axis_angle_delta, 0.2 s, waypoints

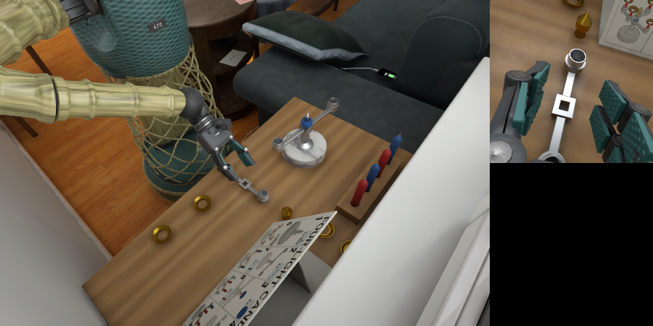R 703 -75 78, 75 11 -66, 14 -99 0, 56. Base. Camera 1131 -318 752, -51 32 -80, 62 78 -9

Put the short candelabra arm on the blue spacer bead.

position: 0.6 0.1 -1.3; gripper: 5.3
base: 0.0 0.0 0.0
